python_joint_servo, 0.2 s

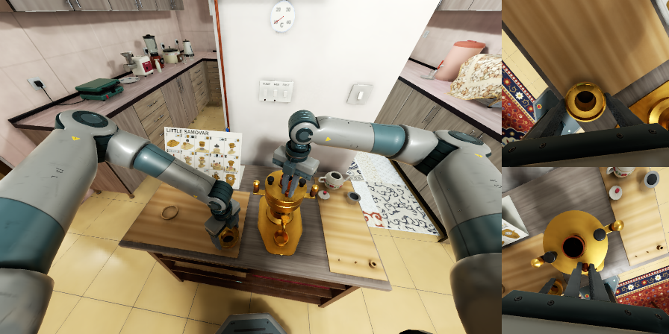R joints 84 38 -82 119 -93 96 -59, 519 -153 1040, 0 0 -100, -65 -76 0, 16. L joints 93 20 -126 120 -107 59 -23, 449 77 864, 0 0 -100, 79 -61 0, 93. Torso joints 791. Camera 140 -4 1521, 73 -3 -68, -4 -100 0
right.servo_j([1.458, 0.661, -1.437, 2.072, -1.619, 1.671, -1.026])
right.gripper.move(0.016)
left.servo_j([1.620, 0.344, -2.197, 2.096, -1.871, 1.028, -0.405])
left.gripper.move(0.093)
torso.move(0.791)

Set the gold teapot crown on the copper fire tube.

right.servo_j([1.447, 0.660, -1.443, 2.071, -1.634, 1.664, -1.027])
right.gripper.move(0.000)
left.servo_j([1.619, 0.344, -2.198, 2.094, -1.869, 1.028, -0.407])
left.gripper.move(0.083)
